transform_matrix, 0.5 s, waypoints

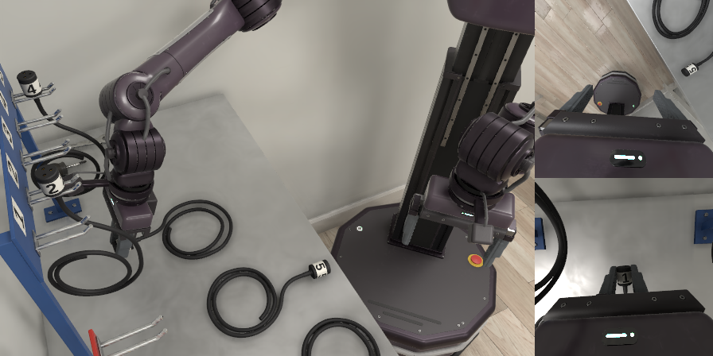R 567 -557 50, 26 -23 -94, -67 -74 0, 24. L 442 -35 131, 0 0 -100, 0 -100 0, 110. Camera 929 -152 728, -64 -23 -73, -34 94 0
right matrix: 0.696 -0.671 0.256 0.567 -0.629 -0.742 -0.234 -0.557 0.347 0.002 -0.938 0.050; gripper: 0.024
left matrix: 1.000 -0.001 -0.002 0.442 -0.001 -1.000 0.002 -0.035 -0.002 -0.002 -1.000 0.131; gripper: 0.110

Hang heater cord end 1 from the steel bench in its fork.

right matrix: 0.434 -0.690 0.579 0.530 -0.396 -0.724 -0.566 -0.507 0.810 0.016 -0.587 0.157; gripper: 0.000
left matrix: 1.000 0.000 -0.001 0.442 0.000 -1.000 0.001 -0.035 -0.001 -0.001 -1.000 0.132
